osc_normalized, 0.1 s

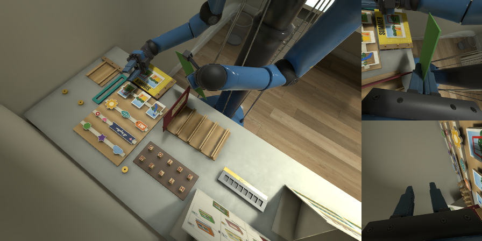R 486 -306 140, 93 35 12, 0 34 -94, 36. L 331 -72 213, -39 -54 -75, -92 28 28, 6. Base. Camera 759 201 788, -38 -26 -89, -69 72 8

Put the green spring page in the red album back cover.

[-0.102, -0.025, 0.073, -0.075, -0.130, 0.148, 0.24, 0.062, -0.073, 0.015, 0.027, 0.192, 0.097, 1.00, 0.000, 0.000, 0.000]
